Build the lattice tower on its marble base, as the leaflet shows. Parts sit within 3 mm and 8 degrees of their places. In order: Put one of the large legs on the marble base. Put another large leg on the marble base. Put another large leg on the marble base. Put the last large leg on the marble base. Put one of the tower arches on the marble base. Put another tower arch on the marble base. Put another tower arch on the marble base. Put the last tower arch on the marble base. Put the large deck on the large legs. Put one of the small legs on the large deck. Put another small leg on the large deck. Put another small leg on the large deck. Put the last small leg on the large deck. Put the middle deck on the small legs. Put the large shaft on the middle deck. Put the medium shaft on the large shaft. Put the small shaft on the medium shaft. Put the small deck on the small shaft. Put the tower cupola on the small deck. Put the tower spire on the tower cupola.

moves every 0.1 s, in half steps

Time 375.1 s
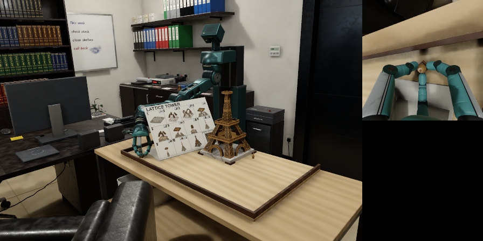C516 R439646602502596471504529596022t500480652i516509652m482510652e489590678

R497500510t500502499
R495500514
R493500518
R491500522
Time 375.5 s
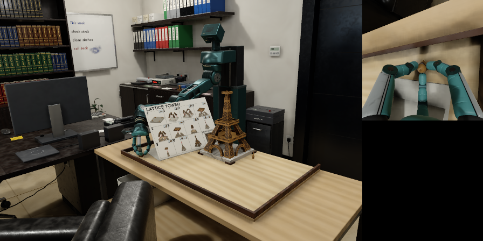C516 R438646606502596471504529596022t500480652i516509652m482510652e489594680

R491500524
R491500527
R489500529
R489500529
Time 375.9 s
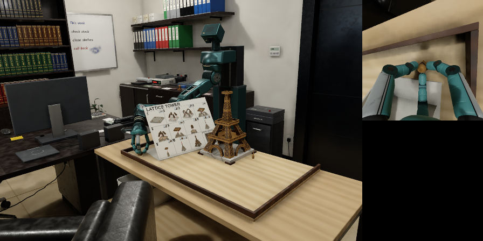C516 R435646611501596471504529596022t500480652i516509652m482510652e489598683

R491500527
R491500527
R493500523
R493500518
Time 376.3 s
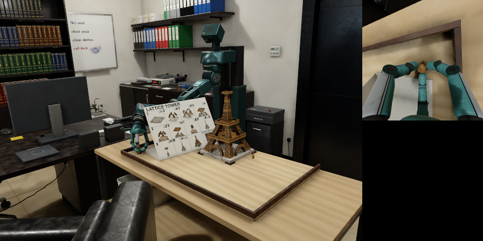C516 R434646617502596471504529596022t500480652i516509652m482510652e488601687

R494500515
R496500511
R498500507
hold
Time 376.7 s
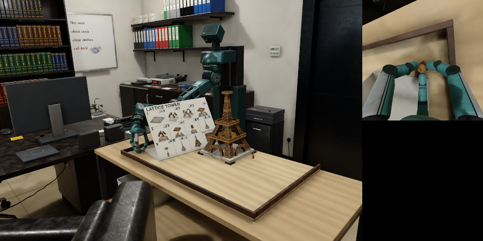C516 R433646619502596471504529596022t500480652i516509652m482510652e488602688

Rt500503499i498498499m503497498
hold
hold
Rt500501500i499499500m502499500
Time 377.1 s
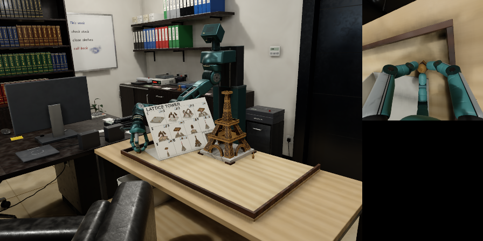C516 R433646619502596471504529596022t500480652i516509652m482510652e488602688

Rt500499500i499500500m500500501
Ri501500500m499500500
Rt500498500i501501500m499501500
Rt500498500i502501500m498501500
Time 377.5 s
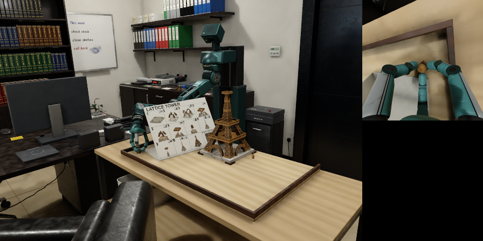C516 R433646619502596471504529596025t500479652i517510653m481511652e488602688

Rt500497500i503502500m497502500
Rt500496500i505503500m496502500
Rt500496500
hold
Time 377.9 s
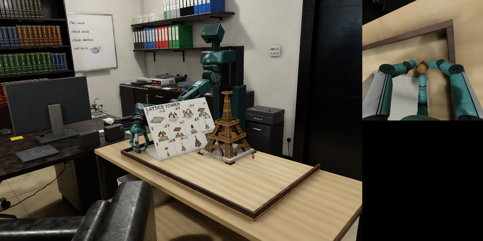C516 R433646619502596471504529596035t500474652i522513653m478513653e488602688

hold
R500494500
R500486500
R500474500
